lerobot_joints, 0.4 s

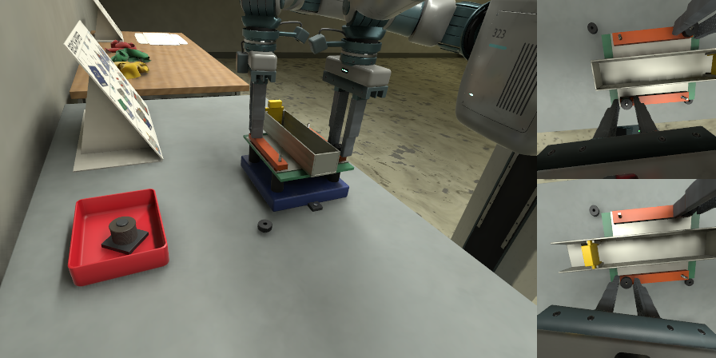R joints 98 23 -96 92 -82 87 -112, 634 -80 910, 0 0 -100, 1 100 0, 33. L joints 110 18 -105 118 103 -74 112, 472 15 912, 0 0 -100, 28 -96 0, 33. Torso joints 613. Base. Camera 736 568 1175, -18 -84 -51, -98 17 7
{"right_j1.pos": 98.5, "right_j2.pos": 23.4, "right_j3.pos": -96.1, "right_j4.pos": 91.7, "right_j5.pos": -82.3, "right_j6.pos": 86.8, "right_j7.pos": -112.0, "right_grip.pos": 25, "left_j1.pos": 109.6, "left_j2.pos": 17.9, "left_j3.pos": -105.3, "left_j4.pos": 117.7, "left_j5.pos": 102.6, "left_j6.pos": -73.9, "left_j7.pos": 111.9, "left_grip.pos": 26, "t1.pos": 612.7, "forward.pos": 0.0, "left.pos": 0.0, "turn_left.pos": 0.0}

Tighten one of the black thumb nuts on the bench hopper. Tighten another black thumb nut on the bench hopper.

{"right_j1.pos": 97.2, "right_j2.pos": 23.5, "right_j3.pos": -94.0, "right_j4.pos": 91.8, "right_j5.pos": -83.6, "right_j6.pos": 88.3, "right_j7.pos": -164.3, "right_grip.pos": 25, "left_j1.pos": 113.4, "left_j2.pos": 16.8, "left_j3.pos": -109.7, "left_j4.pos": 117.9, "left_j5.pos": 104.5, "left_j6.pos": -69.3, "left_j7.pos": 163.5, "left_grip.pos": 26, "t1.pos": 612.6, "forward.pos": 0.1, "left.pos": 0.1, "turn_left.pos": 0.0}
